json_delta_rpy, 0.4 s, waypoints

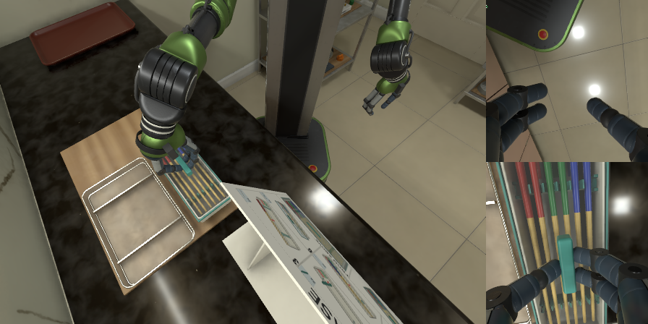R 506 -341 289, -8 6 -99, -64 76 10, 8, tips 0 -12 143, 12 12 146, -12 12 146. L 173 264 109, 0 1 -100, -34 94 1, 40, tips 0 29 146, 12 -28 147, -12 -28 147. Base. Camera 780 -157 773, -50 -7 -86, -3 100 -6

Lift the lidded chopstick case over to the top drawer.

{"right": {"position": {"x": -0.1, "y": 0.2, "z": 4.3}, "rotation": {"roll": 0.0, "pitch": -0.5, "yaw": 0.1}, "grip": 0.00, "thumb": {"thumb_x": 0.0, "thumb_y": 22.1, "thumb_z": -11.0}, "index": {"index_x": 0.0, "index_y": -19.6, "index_z": -9.0}, "middle": {"middle_x": 0.0, "middle_y": -18.6, "middle_z": -8.1}}, "left": {"position": {"x": 0.1, "y": -0.1, "z": -0.2}, "thumb": {"thumb_x": 0.0, "thumb_y": -0.1, "thumb_z": -0.6}, "index": {"index_x": 0.0, "index_y": 0.4, "index_z": -0.1}, "middle": {"middle_x": 0.0, "middle_y": 0.4, "middle_z": -0.1}}, "base": {"forward": -0.1, "left": -0.3, "turn_left": 0.1}}
